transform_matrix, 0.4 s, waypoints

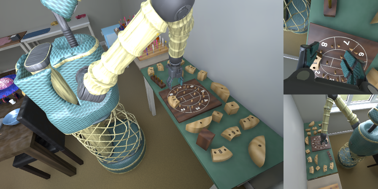R 580 -150 113, 0 0 -100, 100 -1 0, 77. Base. Camera 197 -810 803, 14 69 -71, 93 -33 -15
matrix: 0.012 1.000 0.001 0.580 1.000 -0.012 -0.003 -0.150 -0.003 0.001 -1.000 0.113; gripper: 0.077
base: 0.000 0.000 0.000

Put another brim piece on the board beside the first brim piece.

matrix: 0.020 1.000 0.002 0.666 1.000 -0.020 0.005 -0.029 0.005 0.002 -1.000 0.119
